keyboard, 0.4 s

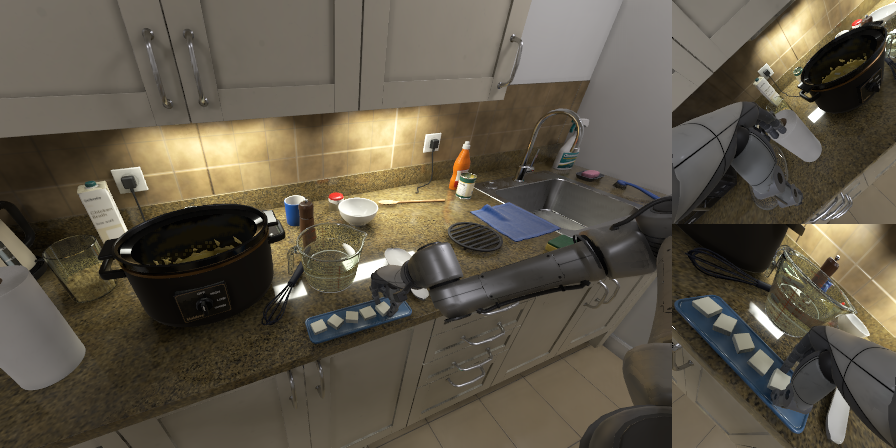R 122 565 514, 0 100 0, -55 0 83, 15, tips 15 28 134, 16 71 135, 7 47 76, -11 44 68. L -559 265 217, 0 100 0, 20 0 -98, 89, tips 10 1 134, 25 -103 135, 7 -104 135, -11 -104 131. Base. Camera 1497, 0 53 85, 100 0 0

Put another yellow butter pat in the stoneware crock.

R> r20 x3 L> x1
